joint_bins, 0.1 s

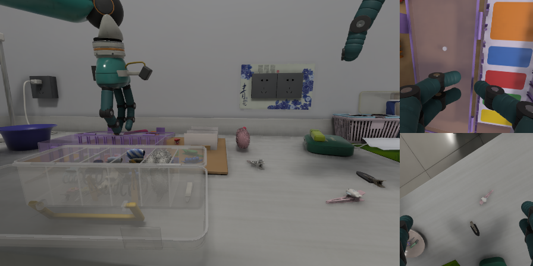R joints 137 52 -71 105 112 -98 -4, 438 -33 942, 0 0 -100, 0 100 0, 126, tips 0 -75 146, 12 74 147, -12 74 147. L joints 134 119 -103 121 -86 80 -121, 423 453 824, 12 7 -99, -86 -50 -14, 15, tips 0 18 145, 12 -15 146, -12 -14 146. Torso joints 305. Base. Head 34 10. Camera 163 53 884, 81 56 -17, 56 -83 0

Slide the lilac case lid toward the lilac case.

128 128 128 128 128 128 128 255 128 128 128 128 128 128 128 128 128 129 128 130 128 129 130 128 50 128 128 128 128 128 128 128 128 128 128 128 128 128 128 128
